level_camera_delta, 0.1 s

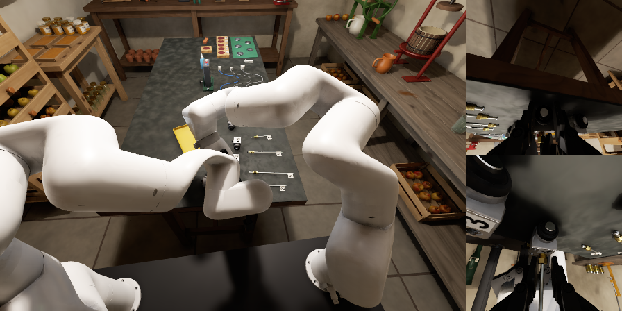R -12 596 374, 43 76 -50, 76 0 65, 20. L 0 631 335, -20 86 46, -92 0 -39, 26. Camera 661, 0 77 63, 100 0 0

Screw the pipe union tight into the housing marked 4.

R498500498499444497500 L500501500500500500474
